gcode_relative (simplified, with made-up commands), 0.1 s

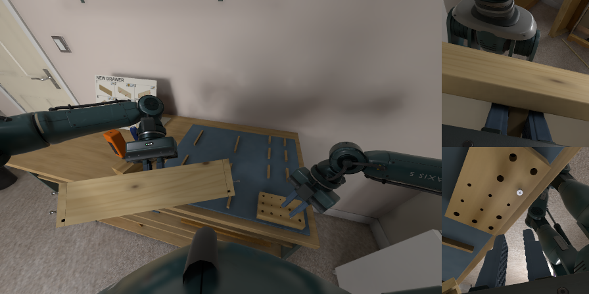R 305 -230 113, -9 38 -92, -90 -42 -9, 20. L 323 129 235, -82 -9 -56, -10 100 -2, 14. Base. Head -5 42. Camera 113 -7 550, 74 -7 -67, -9 -100 0

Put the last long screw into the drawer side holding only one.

T1 G91 G1 X-0.6 Y-6.3 Z-6.9 A-3.4 B-0.3 C-0.1 S20.1
T2 G91 G1 X0.0 Y0.0 Z0.0 A0.0 B0.0 C0.0 S0.4
